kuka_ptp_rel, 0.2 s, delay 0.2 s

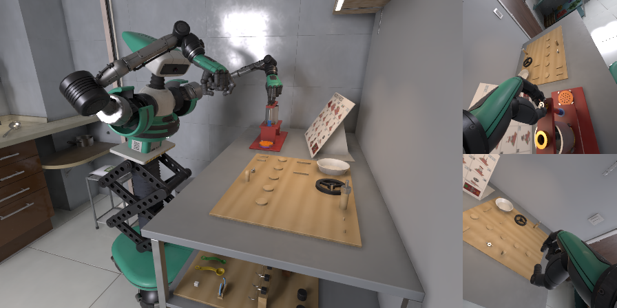R joints 151 66 -95 114 -86 91 -132, 471 -235 327, 6 0 -100, 100 1 6, 17, tips 17 24 106, 17 70 108, 6 43 74, -10 40 66, -21 39 59. L joints 134 65 -102 79 128 -84 -48, 545 324 234, 0 0 -100, -41 91 0, 8, tips 14 -35 124, 23 -58 125, 6 -58 125, -10 -42 56, -22 -42 51. Torso joints 161. Base. Camera 782 -1034 447, -30 89 -35, 95 32 0

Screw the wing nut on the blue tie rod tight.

R: PTP_REL {A1 0.00, A2 -0.01, A3 0.00, A4 -0.06, A5 0.01, A6 0.00, A7 -0.04}
R: GRIP(17.2)
L: PTP_REL {A1 2.84, A2 2.97, A3 -0.70, A4 5.17, A5 -3.78, A6 5.01, A7 11.85}
L: GRIP(11.3)
L: SET_thumb({thumb_x 0.1, thumb_y 2.8, thumb_z 0.6})
L: SET_index({index_x 0.2, index_y -2.9, index_z 0.6})
L: SET_middle({middle_x 0.1, middle_y -2.1, middle_z 0.5})
L: SET_little({little_x -0.6, little_y 0.4, little_z 0.9})
